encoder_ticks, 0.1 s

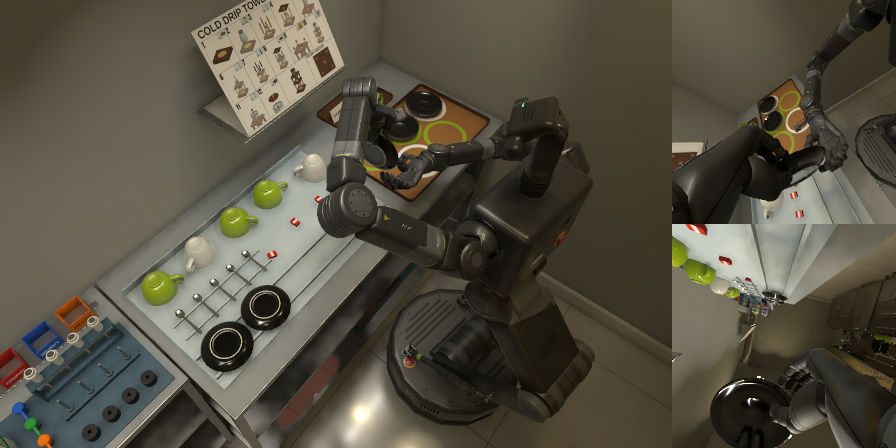R joints 49 33 -66 114 -20 21 -74, 389 96 247, 27 63 73, -37 77 -53, 28, tips 15 26 125, 21 68 126, 4 69 125, -12 69 122, -27 71 109. L joints -37 139 68 97 139 -71 -27, 414 123 359, -3 12 -99, -23 97 12, 0, tips 12 -40 123, 22 -55 124, 2 -54 123, -11 -43 56, -22 -41 51. Torso joints 246. Base. Camera -204 837 1284, 43 -39 -81, -67 -74 0
2611,2420,1296,3342,1823,2287,1205,28,15,26,125,21,68,126,4,69,125,-12,69,122,-27,71,109,1629,3624,2824,3152,3634,1237,1743,0,12,-40,123,22,-55,124,2,-54,123,-11,-43,56,-22,-41,51,246,0,0,2048

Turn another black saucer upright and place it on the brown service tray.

2630,2409,1290,3338,1824,2274,1218,18,15,31,125,21,62,126,4,64,125,-12,64,122,-27,66,109,1630,3624,2824,3151,3635,1236,1743,0,16,-67,110,20,-41,118,5,-40,115,-11,-43,56,-22,-41,51,246,0,0,2048
